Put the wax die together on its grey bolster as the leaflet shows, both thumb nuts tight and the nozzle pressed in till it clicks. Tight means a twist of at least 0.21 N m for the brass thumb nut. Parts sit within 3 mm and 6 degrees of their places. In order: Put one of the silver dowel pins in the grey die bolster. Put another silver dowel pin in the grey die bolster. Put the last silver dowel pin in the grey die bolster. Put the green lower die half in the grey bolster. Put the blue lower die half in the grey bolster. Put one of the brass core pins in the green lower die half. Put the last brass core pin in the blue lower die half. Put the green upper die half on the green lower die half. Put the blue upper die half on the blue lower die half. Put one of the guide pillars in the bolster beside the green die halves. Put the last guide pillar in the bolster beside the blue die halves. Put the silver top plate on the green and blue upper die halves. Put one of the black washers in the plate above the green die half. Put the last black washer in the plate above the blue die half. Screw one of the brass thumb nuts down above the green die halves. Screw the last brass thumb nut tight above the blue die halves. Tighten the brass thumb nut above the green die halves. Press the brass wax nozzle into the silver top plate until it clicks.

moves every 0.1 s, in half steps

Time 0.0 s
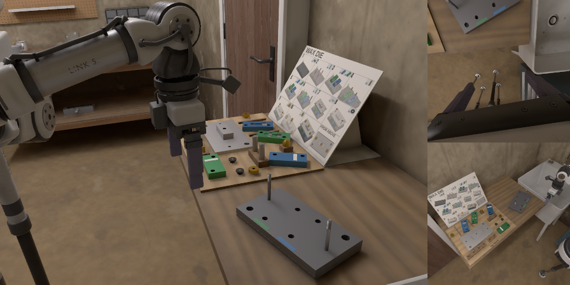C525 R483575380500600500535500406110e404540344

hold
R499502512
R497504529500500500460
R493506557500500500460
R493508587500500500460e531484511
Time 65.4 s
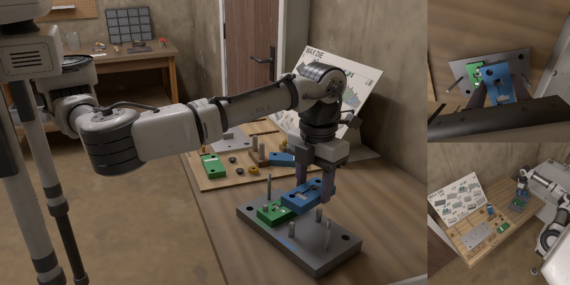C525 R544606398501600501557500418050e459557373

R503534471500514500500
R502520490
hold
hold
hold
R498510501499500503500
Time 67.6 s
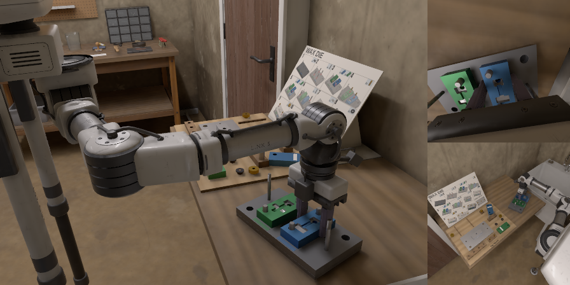C525 R544622396500600500554500416052e458566372

hold
hold
hold
R500492500
R502478499
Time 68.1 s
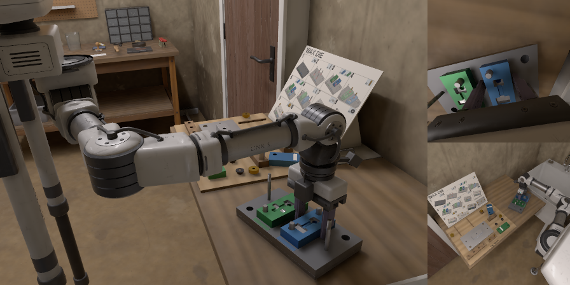C525 R544622396500600500554500416059e458566372

R500462500
R500450500
R494436510500502500500e498466501
R485426528e496456502
R471428549500504500500
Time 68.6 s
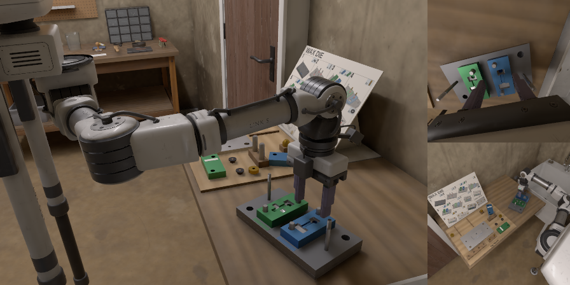C525 R543608398500600500554500416059e458559372

R458444567500506500500
R449462580501506502500
R444478589501506502500e496482500
R443490594500506500467e498484501
R439496596500508500500e505490504
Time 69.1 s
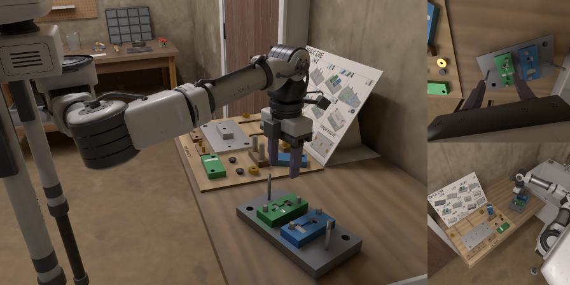C525 R531599419500600500549500413059e456553372

R440500598501508502500e511492508
R440502598501506502500e514490511
R438502599501506502500e522488516
R438500599502508499500e526488520
R438500599502508499500e534490527
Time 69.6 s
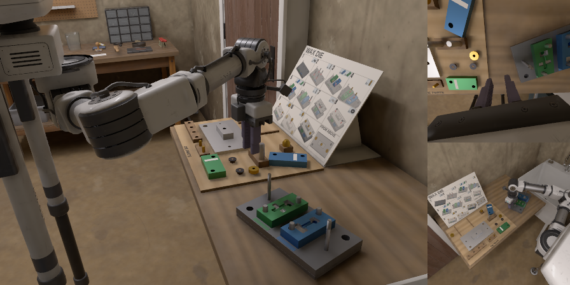C525 R515599445500600500543500410026e460550375

R440500598501506502500e539486532
R440500598501506502500e544484538
R440500598503508501500e545480544
R439502596502508499500e548480550
R441506595500506500500e552480559
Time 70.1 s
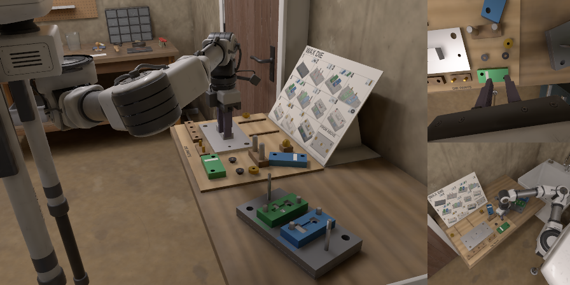C525 R500599470500600500537500407026e471546385

R443514594501506502500e553482565
R444524589501506502500
R449536580502506499500
R458554567502506499500
R470558547
